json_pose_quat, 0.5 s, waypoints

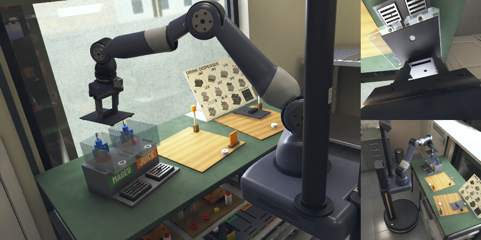R 597 343 301, 27 6 -96, -23 97 0, 57. Base. Camera -348 718 620, 75 -55 -37, -62 -77 -13
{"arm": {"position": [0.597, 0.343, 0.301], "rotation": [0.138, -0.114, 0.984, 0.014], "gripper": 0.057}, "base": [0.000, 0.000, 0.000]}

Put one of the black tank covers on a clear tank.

{"arm": {"position": [0.592, 0.372, 0.264], "rotation": [0.137, -0.112, 0.984, 0.016], "gripper": 0.047}}
